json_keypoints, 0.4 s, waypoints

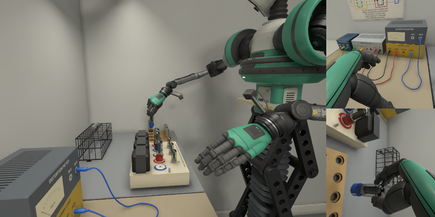R 476 -387 180, 41 -27 -87, 56 83 1, 22, tips 15 27 124, 25 64 126, 6 63 125, -10 41 57, -22 41 52. L 340 279 201, 50 -32 -81, -78 -57 -25, 96, tips 15 12 123, 21 -106 124, 4 -106 125, -13 -107 122, -28 -104 102. Base. Camera 507 685 411, -9 -98 -18, -100 10 -1
{"right": {"points": [427.1, -355.2, 284.6, 464.8, -404.3, 179.7, 488.2, -369.8, 180.2], "thumb": [14.9, 27.0, 124.4], "index": [24.5, 64.0, 125.9], "middle": [6.2, 63.2, 125.2], "ring": [-9.8, 40.9, 57.1], "little": [-21.6, 40.5, 51.6]}, "left": {"points": [280.3, 317.7, 297.3, 294.8, 246.1, 185.9, 385.3, 312.4, 215.4], "thumb": [15.1, 12.0, 123.1], "index": [21.1, -105.7, 124.2], "middle": [4.0, -106.2, 125.3], "ring": [-12.6, -106.9, 121.5], "little": [-28.1, -104.4, 102.2]}, "base": [0.0, 0.0, 0.000]}

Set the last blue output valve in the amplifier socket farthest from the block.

{"right": {"points": [427.8, -248.1, 322.0, 462.5, -293.8, 215.7, 480.5, -273.1, 216.2], "thumb": [16.5, 42.1, 120.5], "index": [23.0, 55.7, 123.6], "middle": [6.1, 56.9, 122.8], "ring": [-10.8, 42.5, 55.7], "little": [-21.2, 40.6, 51.4]}, "left": {"points": [280.4, 318.9, 297.2, 294.5, 246.3, 186.3, 385.5, 311.9, 215.6]}, "base": [-0.1, -0.3, 0.000]}
